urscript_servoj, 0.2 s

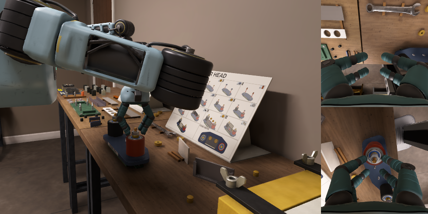R joints 71 37 -79 128 -103 99 104, 333 -77 109, 0 0 -100, -96 27 0, 29, tips 18 -23 131, 19 23 131, -19 20 131, -19 -19 130. L joints 106 66 -96 116 -80 94 -39, 423 261 205, 0 -1 -100, 2 -100 1, 24, tips 19 20 109, 19 -20 109, -19 -19 109, -19 20 109. Torso joints 735. Base. Camera 62 -745 334, 46 86 -21, 88 -47 3
servoj([1.2343, 0.6415, -1.3787, 2.2299, -1.7955, 1.7246, 1.8211]) # right
rq_move(188) # right
set_thumb([0.018, -0.023, 0.131]) # right
set_index([0.019, 0.023, 0.131]) # right
set_middle([-0.019, 0.020, 0.131]) # right
set_ring([-0.019, -0.019, 0.130]) # right
servoj([1.8476, 1.1515, -1.6793, 2.0196, -1.4046, 1.6457, -0.6861]) # left
rq_move(201) # left
set_thumb([0.019, 0.020, 0.109]) # left
set_index([0.019, -0.020, 0.109]) # left
set_middle([-0.019, -0.019, 0.109]) # left
set_ring([-0.019, 0.020, 0.109]) # left
set_torso([0.735])
set_base([0.000, 0.000, 0.0000])

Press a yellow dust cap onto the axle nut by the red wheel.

servoj([1.2348, 0.6410, -1.3781, 2.2296, -1.7945, 1.7253, 1.8213]) # right
rq_move(190) # right
set_index([0.019, 0.022, 0.131]) # right
set_middle([-0.019, 0.021, 0.131]) # right
set_ring([-0.019, -0.021, 0.131]) # right
rq_move(200) # left
set_ring([-0.019, 0.019, 0.109]) # left
